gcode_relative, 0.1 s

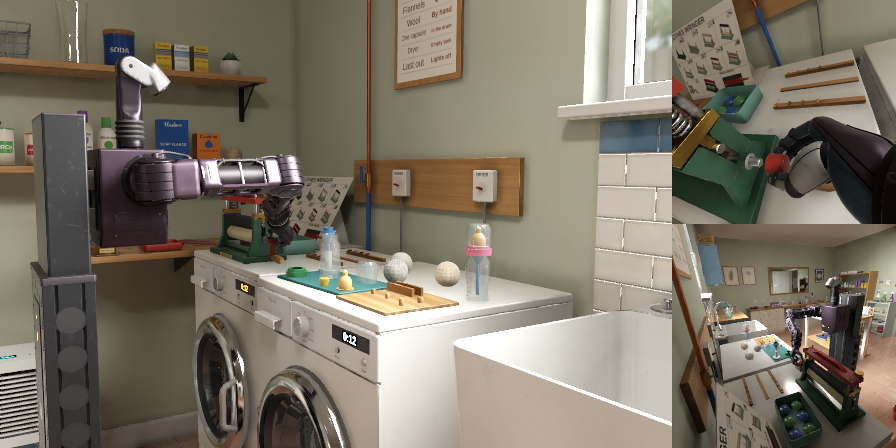R 524 236 928, -20 82 -54, 94 0 -35, 18, tips 12 24 104, 21 54 105, 4 54 105, -9 35 47, -18 36 43. Base. Camera -276 -1521 1157, 50 86 -9, 86 -50 0

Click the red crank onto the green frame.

G91 G1 X0.0 Y0.0 Z0.0 A0.0 B0.0 C0.0 S3.1
